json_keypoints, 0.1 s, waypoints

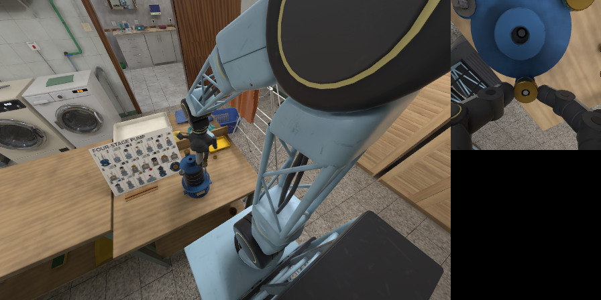R 450 14 1075, -1 0 -100, 75 -66 -1, 24, tips 0 -25 175, 30 94 176, 0 22 178, -30 98 175. Base. Camera 9 162 1632, 58 -35 -73, -51 -86 0
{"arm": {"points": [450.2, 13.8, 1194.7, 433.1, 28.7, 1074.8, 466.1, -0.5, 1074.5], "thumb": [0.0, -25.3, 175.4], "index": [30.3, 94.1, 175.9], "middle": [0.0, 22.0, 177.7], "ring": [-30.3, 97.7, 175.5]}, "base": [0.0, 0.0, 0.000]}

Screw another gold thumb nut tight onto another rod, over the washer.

{"arm": {"points": [449.3, 14.5, 1194.6, 444.0, 28.5, 1074.6, 453.5, 0.8, 1074.5], "thumb": [0.0, -17.3, 172.7], "index": [30.3, 94.2, 175.8], "middle": [0.0, 7.5, 172.8], "ring": [-30.3, 97.9, 175.4]}, "base": [0.2, 0.0, 0.000]}
